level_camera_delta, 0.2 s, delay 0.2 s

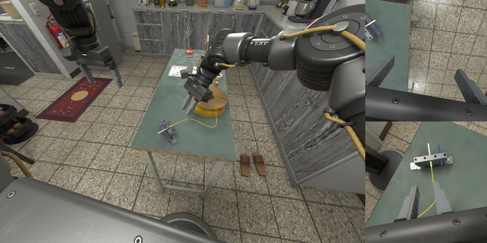R 17 395 415, -44 86 -26, -53 -1 85, 26. L -288 279 443, 0 100 0, -97 0 25, 110. Camera 525, 0 75 66, 100 0 0

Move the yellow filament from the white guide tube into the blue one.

R485515505497507503500 L500500499
